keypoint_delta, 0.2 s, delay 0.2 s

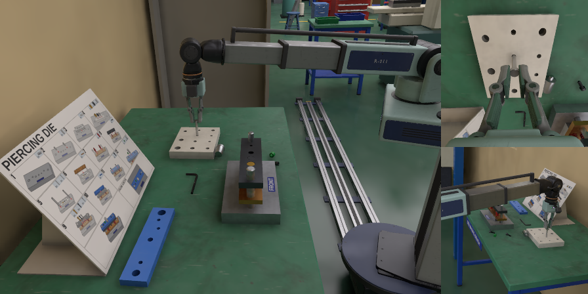R -102 461 1105, 0 100 0, 100 0 -8, 13. Base. Camera 556, -2 46 89, 100 4 0

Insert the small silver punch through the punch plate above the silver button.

R535438436505500500495500501
